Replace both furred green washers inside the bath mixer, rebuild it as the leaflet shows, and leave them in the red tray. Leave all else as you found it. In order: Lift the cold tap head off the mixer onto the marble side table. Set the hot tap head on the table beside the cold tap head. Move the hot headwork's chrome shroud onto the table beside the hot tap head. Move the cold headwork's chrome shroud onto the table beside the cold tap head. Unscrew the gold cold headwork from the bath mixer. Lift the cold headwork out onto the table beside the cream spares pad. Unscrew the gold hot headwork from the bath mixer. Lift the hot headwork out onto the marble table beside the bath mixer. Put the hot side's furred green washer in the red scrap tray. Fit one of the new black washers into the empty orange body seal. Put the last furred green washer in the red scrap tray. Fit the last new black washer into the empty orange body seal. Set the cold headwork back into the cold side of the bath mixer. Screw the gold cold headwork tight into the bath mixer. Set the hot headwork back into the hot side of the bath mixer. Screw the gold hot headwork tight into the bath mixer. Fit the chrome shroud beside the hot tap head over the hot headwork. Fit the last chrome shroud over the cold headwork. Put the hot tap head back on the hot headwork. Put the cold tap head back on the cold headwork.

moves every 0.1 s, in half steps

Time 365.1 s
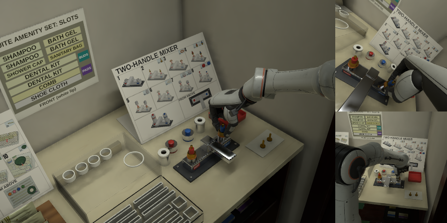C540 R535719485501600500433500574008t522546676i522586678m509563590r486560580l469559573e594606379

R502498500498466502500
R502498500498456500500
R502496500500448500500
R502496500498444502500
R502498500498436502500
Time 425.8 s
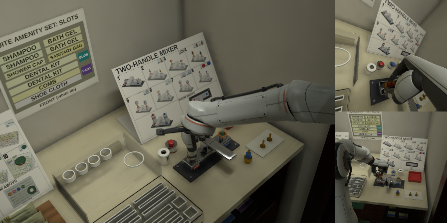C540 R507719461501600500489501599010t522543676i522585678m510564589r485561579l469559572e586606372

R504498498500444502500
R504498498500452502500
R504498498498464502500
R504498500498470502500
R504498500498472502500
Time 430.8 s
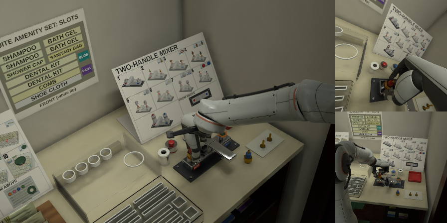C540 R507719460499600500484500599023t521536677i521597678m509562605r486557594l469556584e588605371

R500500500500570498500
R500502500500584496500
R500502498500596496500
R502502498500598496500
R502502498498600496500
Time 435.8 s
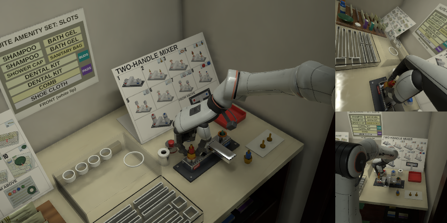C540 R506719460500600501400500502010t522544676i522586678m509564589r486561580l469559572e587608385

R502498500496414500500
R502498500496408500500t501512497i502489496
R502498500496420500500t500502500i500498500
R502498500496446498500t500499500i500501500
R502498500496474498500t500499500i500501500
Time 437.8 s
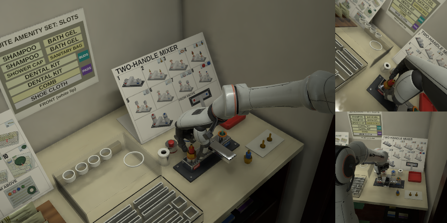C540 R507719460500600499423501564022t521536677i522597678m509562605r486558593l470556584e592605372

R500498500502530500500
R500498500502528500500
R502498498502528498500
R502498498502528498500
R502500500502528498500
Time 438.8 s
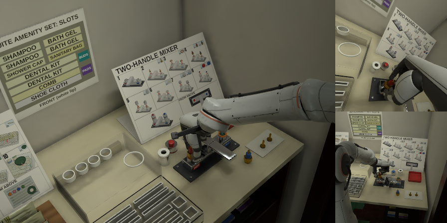C540 R507719460499600500480500598022t521536677i522597678m509562605r486558593l470556584e588605371

R500498500502560498500
R502500500500574498500
R502500500500586496500
R500500498500594496500
R500502498500598496500
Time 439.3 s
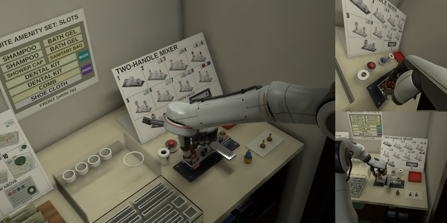C540 R507718460499600501546500589022t521536677i522597678m509562605r486558593l470556584e575609377

R502502498498602496500
R502504498496602498500
R502504498498604498500t500503500i500496500
R500502498496606498500t500506499i500496499m500500499l500500499
R500502498496600498500t500502500i500499500m500500501l501500500
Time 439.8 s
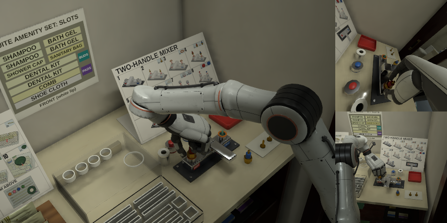C540 R507718460500600502599500511018t521539677i522594678m509562605r486558593l470556584e555624393

R502504498496582500500t500505500i500496500
R502504498496554500500i500497500l500500501
R502500498496526500500t500505500i500496500
Rt500500499i500496500
Rt500499499
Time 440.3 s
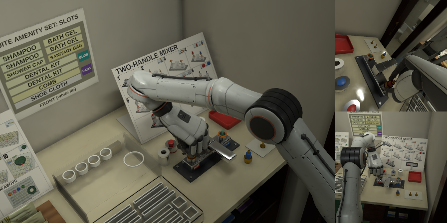C540 R507719460501600500595499468012t521543677i522590678m509562606r486558593l469556585e551633401

Rt500499500i500496500
Ri500499500
Rt501508499i501493498m500500497r500500499l501500498
R502500500500488502500t501515496i502486496m500499495r500500496l501500496
R504498500500464502500t502519494i503482494
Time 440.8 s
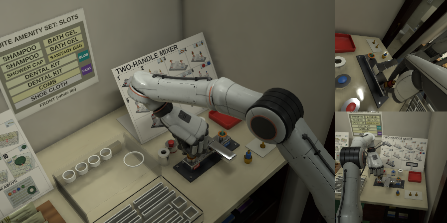C540 R507719460500600500597500475009t521544676i522587678m509562602r486557591l470556582e552632401

R506498500500436500500m500500495r500500496l501501496
R504498500500412500500t502519494i503482494m500500495r500500496l501501496
R504496502502398500500m500500496r500500496
R504496502502392500500m500500496r500501496l500501497
R502496500502396502500m500500496r499501496l500501497
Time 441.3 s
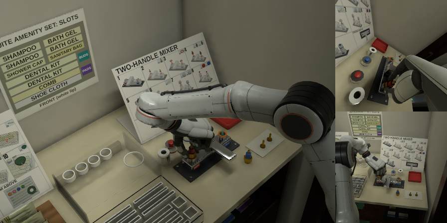C540 R507719460500600499581500558009t521544676i523585677m510562595r486558584l470557576e561618386

R502496500502400502500m500500496r499501496l500501497
R502496500502398502500m500500496r499501497l500501497
R502498500500404502500
R502498500500408502500m500501498r500502498l500501498
R504496500502418504500m500502498
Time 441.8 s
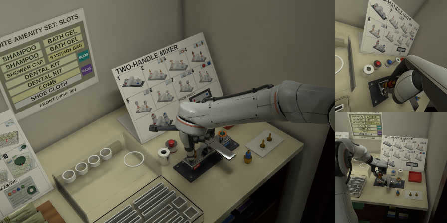C540 R507719460502600499503501600009t521544676i523586677m510563590r486560580l469559572e582607374

R504496500502434504500
R504498498500442504500
R502498498498446502500
R502498500500456502500
R504498500500466504500
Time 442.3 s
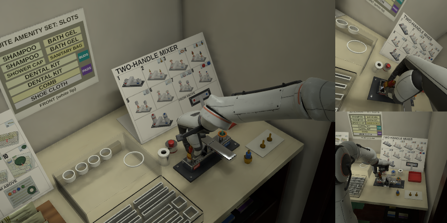C540 R507719460501600500455500589010t522545676i523586677m510564589r486560580l469559572e590605370

R504498500498470504500
R502498500498470502500
R502498500500472500500
R504498500500472500500
R502498500498470502500
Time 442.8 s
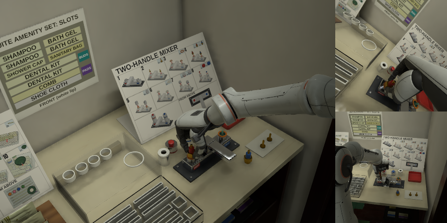C540 R507719460501600501432500573010t522545676i523586677m510564589r486560580l469559572e592604371

R502498500498470502500
R502498500498470502500
R502498500498468500500
R502498500498466500500
R502498500498466502500
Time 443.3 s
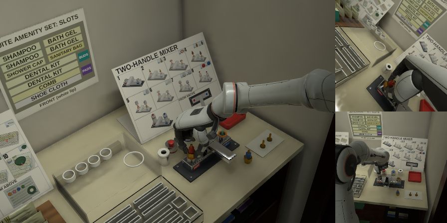C540 R507719460501600501413500549010t522545676i523586677m510564589r486560580l469559572e591605374

R502498500498466502500
R502498500498466502500
R502498500498454502500
R502498500498442500500
R502498500498434500500
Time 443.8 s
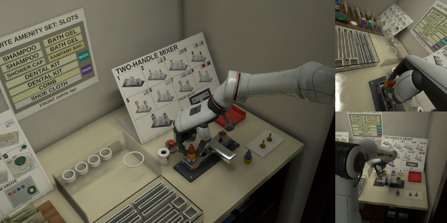C540 R507719460500600502400500507010t522545676i523586677m510564589r486560580l469559572e588607382

R502498500496424500500
R502498500496412500500
R502498500496412500500t501511497i501490497
R502498500496426500500t500501500i500499500
R502498500496448498500t500499500i500501500
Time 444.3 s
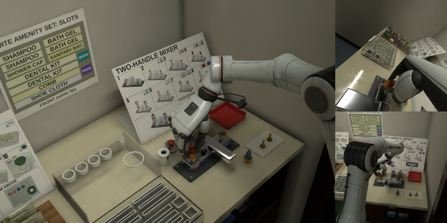C540 R507719460499600501421500439011t522543676i522588678m510564589r486560580l469559572e579616399

R502498500496474498500t499498500i500501500
R502498500498504498500t499498500i500501500
R502498500498534498500t500498500i500502500
R504498500498560498500t500495500i500507500m500500503r500498503l500499502
R504498500500582500500i499507500m499498510r500498509l501497508
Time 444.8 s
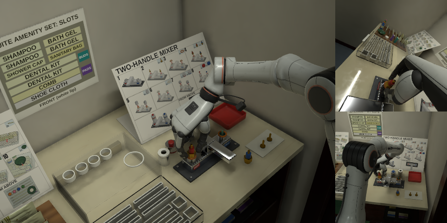C540 R507719460501600499408500461019t522539676i522594678m510563591r486559582l469558574e581615398

R502496498502592500500m499499508r500498508l501498505
R502496498502588502500l502497505
R502496498504578502500t500499500m500500503r500500503l501498504
R502496498504568500500m500500503r500500503
R502494498504554500500m500500503r500500503l500500502
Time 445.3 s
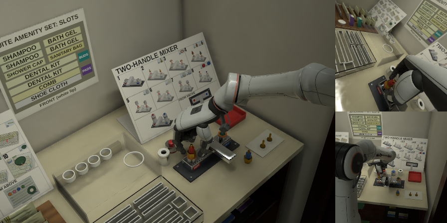C540 R507719460501600498406501533022t521537676i522597678m509562600r486557591l470555582e589607380

R502496498504540502500m500500503r500500503l500500502
R502498498504534500500m500500503
R500498498502532500500m500500503r500500502l500501502
R500498498502532500500m500500503
R502498500502532498500m500500503
